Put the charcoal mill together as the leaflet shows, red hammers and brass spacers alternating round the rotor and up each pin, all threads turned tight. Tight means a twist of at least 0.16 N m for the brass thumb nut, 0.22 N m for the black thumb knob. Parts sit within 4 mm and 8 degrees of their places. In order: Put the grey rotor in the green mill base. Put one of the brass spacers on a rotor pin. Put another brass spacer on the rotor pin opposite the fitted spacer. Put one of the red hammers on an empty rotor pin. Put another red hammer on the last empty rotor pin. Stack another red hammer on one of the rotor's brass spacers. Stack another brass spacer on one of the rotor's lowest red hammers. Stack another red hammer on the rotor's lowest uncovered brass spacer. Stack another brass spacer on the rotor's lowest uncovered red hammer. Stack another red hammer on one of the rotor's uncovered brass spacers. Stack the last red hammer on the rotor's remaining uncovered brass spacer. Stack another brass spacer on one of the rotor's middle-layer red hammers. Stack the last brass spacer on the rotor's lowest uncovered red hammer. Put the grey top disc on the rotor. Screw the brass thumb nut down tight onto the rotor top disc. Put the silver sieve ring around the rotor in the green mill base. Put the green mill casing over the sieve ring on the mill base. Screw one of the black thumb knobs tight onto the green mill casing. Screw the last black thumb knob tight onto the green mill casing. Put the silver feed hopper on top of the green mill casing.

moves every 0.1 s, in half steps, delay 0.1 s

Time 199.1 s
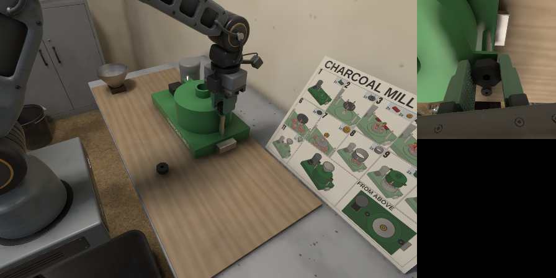C542 R511594383500600500570500429030e446507342

R500500498500500500510
R500500498500500500509
hold
hold
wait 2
R500500500500490500500
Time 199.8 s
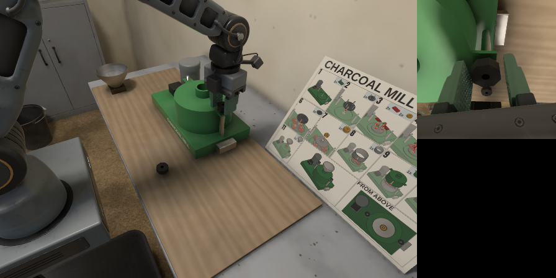C542 R511594383500600500570500428039e446507342

R500500500500452500500
R500500500500410500500
R500500500500388500500
R500500500500382500500
R500500500500382500500
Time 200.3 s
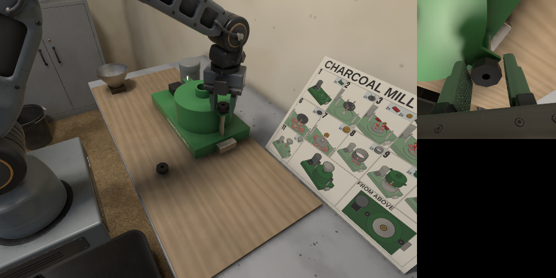C542 R511594383500600500599500484039e446507342

R500500500500382500500
R500500500500382500500
R500500500500384500500
R500500500500382498500
R500500500500382498500
